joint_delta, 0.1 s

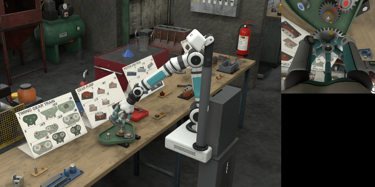R joints -27 0 130 0 18 -58, 512 233 163, 47 24 -85, 1 96 28, 31, tips 0 -24 146, 23 -8 145, 14 19 145, -13 18 145, -22 -8 145. Torso joints 627. Base. Camera -813 1761 1247, 55 -73 -41, -80 -60 0

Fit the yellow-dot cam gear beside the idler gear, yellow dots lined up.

R495550433510571454485t500523486i470509479m483476481r516478483l528507481 B500500500
